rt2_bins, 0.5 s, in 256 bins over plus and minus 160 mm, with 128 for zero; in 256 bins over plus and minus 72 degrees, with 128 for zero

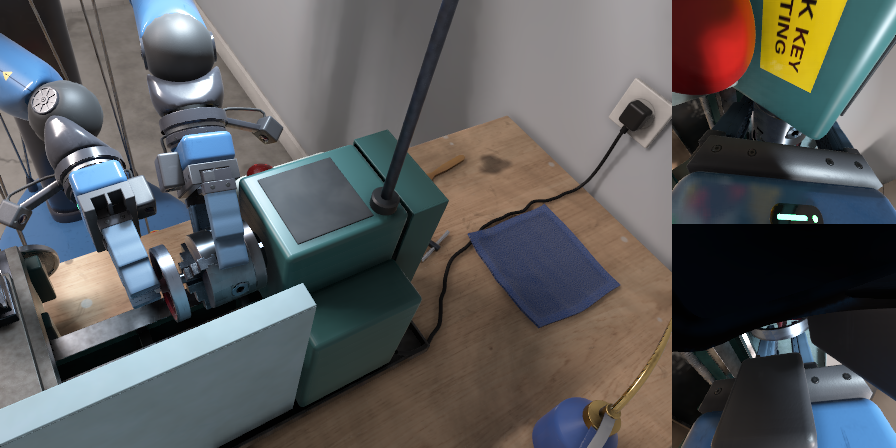R 744 -7 197, 98 3 -21, 21 0 98, 22. L 744 77 199, 82 -14 -56, 57 0 82, 81. Camera 1053 -46 682, -48 41 -78, 50 85 14

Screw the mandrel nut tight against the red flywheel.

0 128 127 129 128 142 128 255 128 128 128 128 128 128 60
